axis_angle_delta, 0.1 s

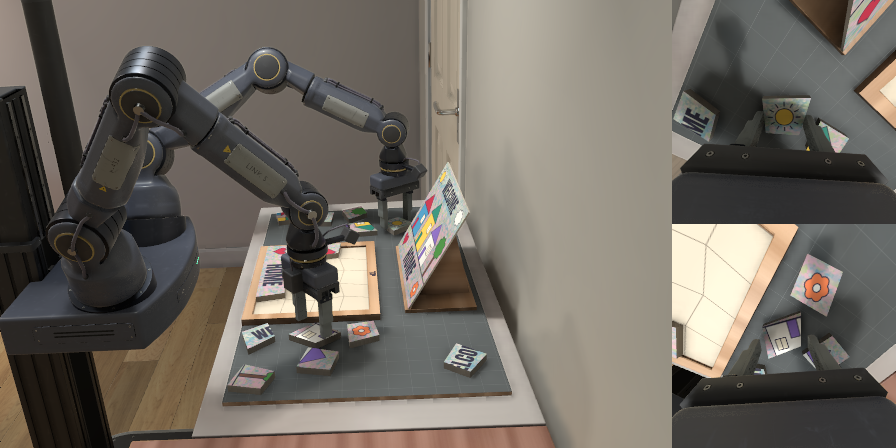R 448 -249 47, 0 0 -100, 60 -80 0, 67. L 628 224 34, 0 0 -100, -85 -53 0, 57. Base. Camera 535 -1330 697, -3 92 -39, 100 1 -6

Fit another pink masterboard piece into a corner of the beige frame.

right position: 0.0 0.0 0.0
left position: -0.4 -0.7 1.9; rotation: 0.00 0.03 1.00 2.5; gripper: 5.4
base: 0.0 0.0 0.0
